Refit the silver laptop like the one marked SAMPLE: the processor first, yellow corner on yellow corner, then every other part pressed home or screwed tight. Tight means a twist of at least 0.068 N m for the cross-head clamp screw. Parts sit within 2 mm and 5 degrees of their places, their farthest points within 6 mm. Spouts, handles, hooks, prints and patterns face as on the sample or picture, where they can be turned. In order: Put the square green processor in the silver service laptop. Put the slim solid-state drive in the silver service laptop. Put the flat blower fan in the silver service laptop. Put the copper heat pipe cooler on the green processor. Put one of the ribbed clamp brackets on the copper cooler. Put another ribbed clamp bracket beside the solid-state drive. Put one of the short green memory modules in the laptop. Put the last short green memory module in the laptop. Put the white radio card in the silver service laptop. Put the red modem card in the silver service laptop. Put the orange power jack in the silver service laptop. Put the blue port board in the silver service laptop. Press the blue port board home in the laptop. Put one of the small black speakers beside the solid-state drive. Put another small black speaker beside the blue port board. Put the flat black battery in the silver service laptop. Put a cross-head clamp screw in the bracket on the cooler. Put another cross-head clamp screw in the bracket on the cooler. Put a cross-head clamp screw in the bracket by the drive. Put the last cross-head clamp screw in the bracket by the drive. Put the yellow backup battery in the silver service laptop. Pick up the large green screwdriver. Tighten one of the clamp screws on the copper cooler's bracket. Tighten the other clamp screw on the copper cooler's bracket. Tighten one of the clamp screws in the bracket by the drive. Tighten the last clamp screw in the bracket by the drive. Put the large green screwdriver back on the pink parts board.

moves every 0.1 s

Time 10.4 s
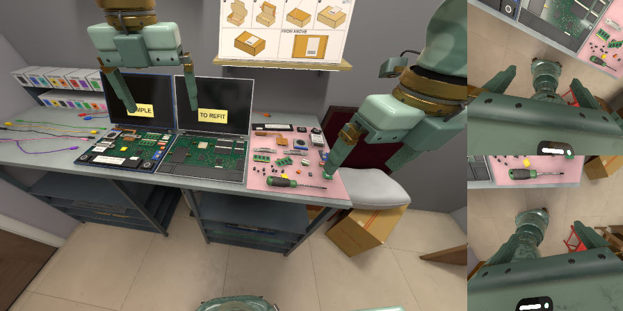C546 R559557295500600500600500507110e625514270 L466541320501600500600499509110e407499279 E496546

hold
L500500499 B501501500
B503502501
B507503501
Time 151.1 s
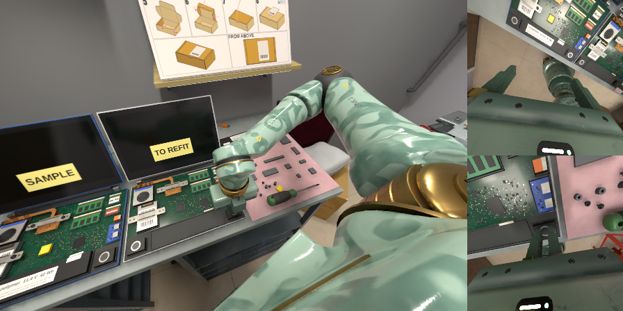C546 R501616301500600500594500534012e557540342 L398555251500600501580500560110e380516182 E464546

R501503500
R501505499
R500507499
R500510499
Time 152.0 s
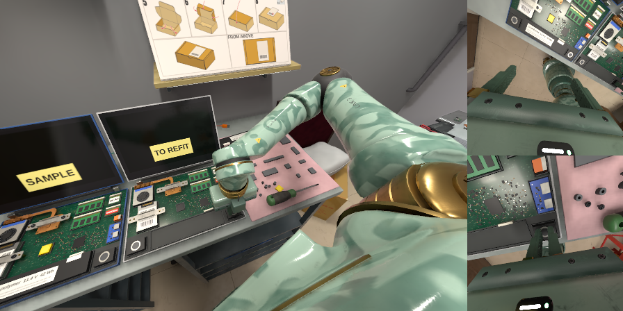C546 R501616301501600500594499534012e557540342 L398555251500600501580499560110e380516182 E464546

R505480516498508503540
R510474531497514506532
R514481544495522508500
R516491554493528509500
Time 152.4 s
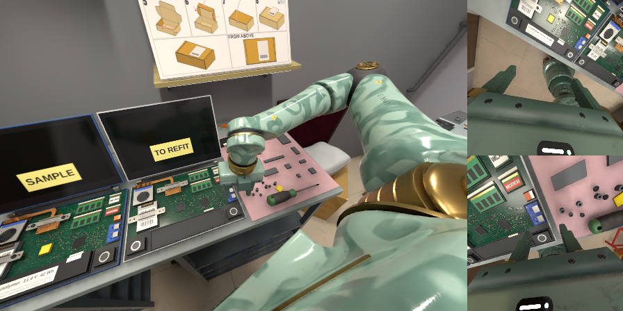C546 R504608314492600496599508514056e576538338 L398555251500600501580499560110e380516182 E464546

R517496558491530509500
R517497558490529508500
R517497557489529508500
R516498558487529508500
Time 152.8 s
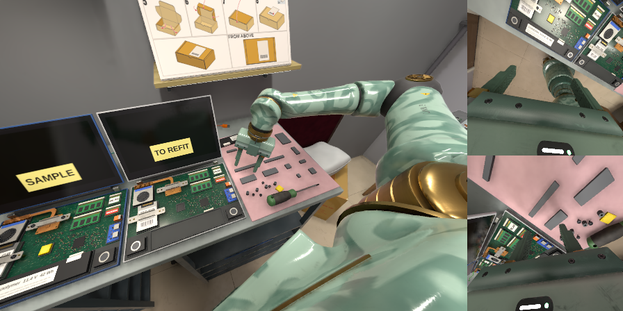C546 R512606339476596487592519467056e594541329 L398555251500600501580499560110e380516182 E464546

R514500559486528507500
R509503558485527506500
R497507558484527505500
R484511557483526504500e461507522
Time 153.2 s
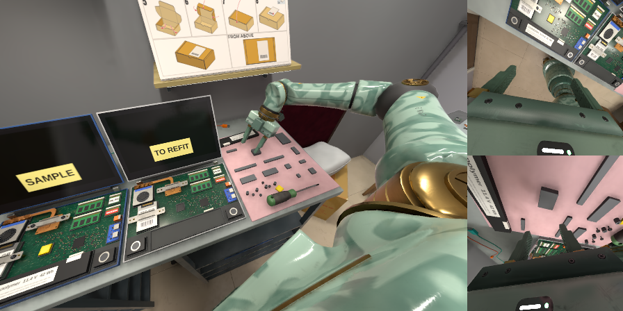C546 R515608365460589479568514428056e591543331 L398555251500600501580500560110e380516182 E464546

R477512554485523504500e451509524
R476511551488518503500
R481509539492510501500
R487506525497504500500
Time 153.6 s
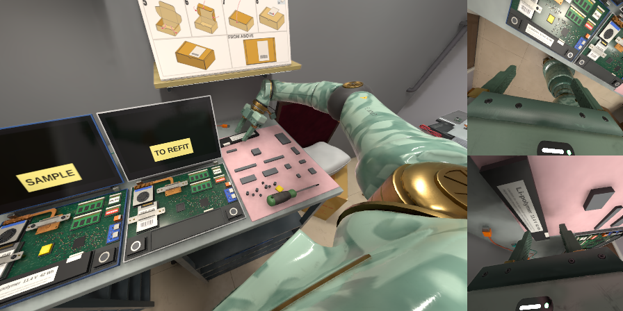C546 R507612387450582474546500411056e568548340 L398555251500600501580500560110e380516182 E464546

R492502512
R496501502
hold
R499500499500500500500
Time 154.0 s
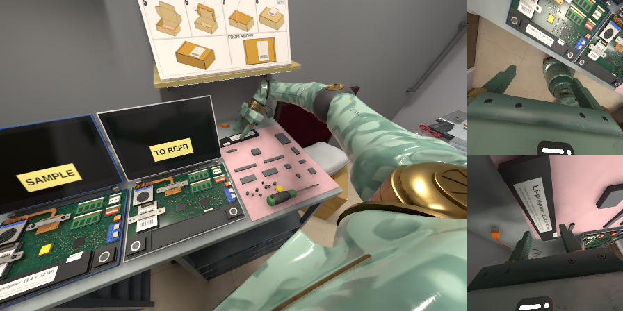C546 R505613390450583475545500411056e563549341 L398555251500600501580500560110e380516182 E464546

hold
hold
R500503499
R500507499500501500500
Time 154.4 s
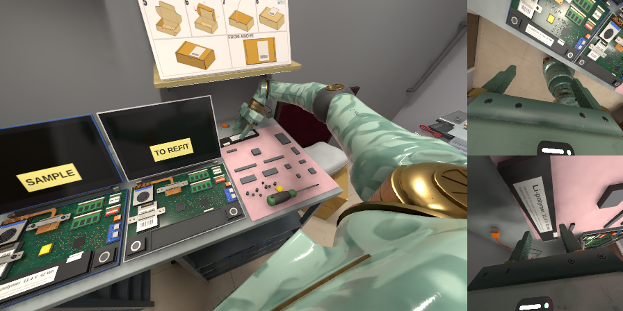C546 R505614390449582475545500411056e562550341 L398555251500600501580500560110e380516182 E464546

R500509499
R501508499
hold
R500501500
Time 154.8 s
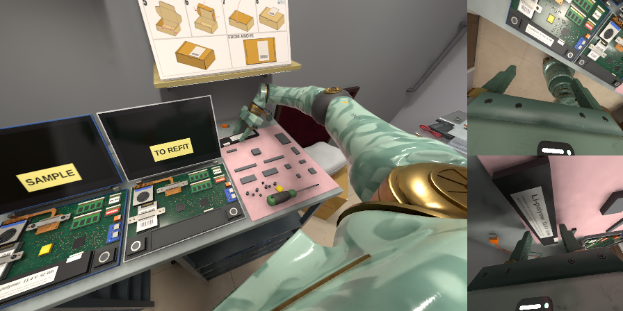C546 R505617390449582475544500410056e562551340 L398555251500600501580500560110e380516182 E464546

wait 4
R501499500
hold
hold
R501499499
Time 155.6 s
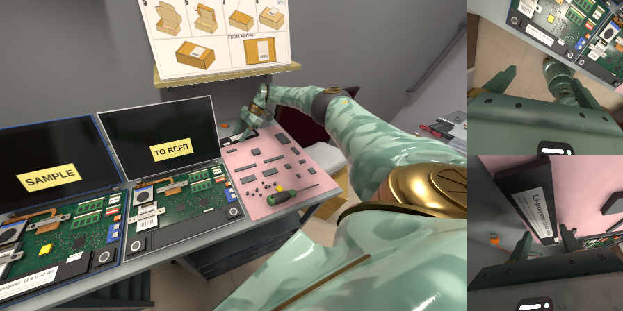C546 R505617390449582475544500410056e562551341 L398555251500600501580500560110e380516182 E464546

hold
hold
R500500500500500500479
hold
